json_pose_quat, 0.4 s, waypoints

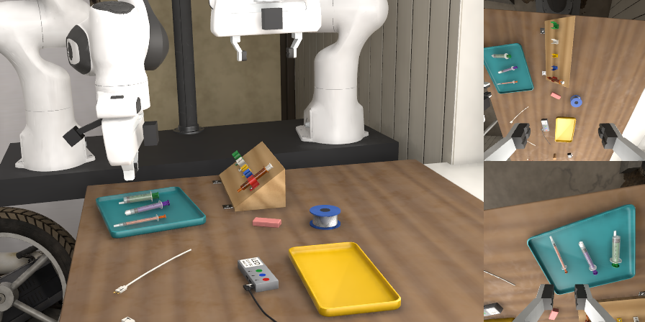R 528 -200 842, 0 2 -100, -98 20 1, 24. L 481 65 1027, 0 0 -100, 0 100 0, 80. Camera 1642 -245 1162, -94 21 -27, 22 97 -3
{"right": {"position": [0.528, -0.200, 0.842], "rotation": [0.006, -0.632, 0.775, 0.008], "gripper": 0.024}, "left": {"position": [0.481, 0.065, 1.027], "rotation": [0.000, 0.000, 1.000, 0.000], "gripper": 0.080}}

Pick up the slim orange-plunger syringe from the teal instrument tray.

{"right": {"position": [0.539, -0.185, 0.788], "rotation": [0.009, -0.755, 0.656, 0.010]}}
